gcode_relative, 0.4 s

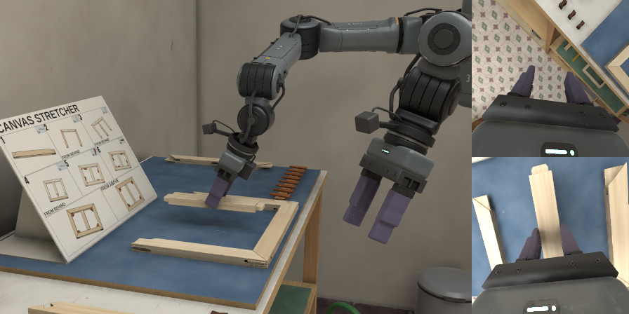R 623 -267 79, 34 -27 -90, -64 -77 -1, 39. L 579 210 179, 42 -4 -91, -10 -100 0, 60. Base. Camera 1053 799 460, -40 -89 -24, -91 41 1

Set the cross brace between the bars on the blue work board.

T1 G91 G1 X2.8 Y5.7 Z0.0 A-0.2 B0.2 C0.0 S0.0
